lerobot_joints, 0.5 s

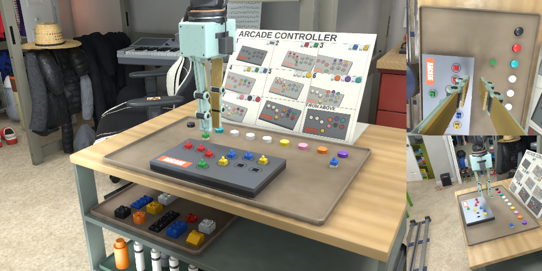R joints -16 52 93 0 35 -69, 833 235 88, -2 -1 -100, 100 -7 -2, 27. Torso joints 150. Camera 35 -286 418, 77 53 -36, 55 -83 -4
{"j1.pos": -16.4, "j2.pos": 52.4, "j3.pos": 93.5, "j4.pos": -0.3, "j5.pos": 35.3, "j6.pos": -69.2, "grip.pos": 15, "t1.pos": 150.2}

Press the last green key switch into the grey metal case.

{"j1.pos": -18.4, "j2.pos": 57.0, "j3.pos": 83.5, "j4.pos": 0.5, "j5.pos": 39.4, "j6.pos": -65.0, "grip.pos": 15, "t1.pos": 150.2}
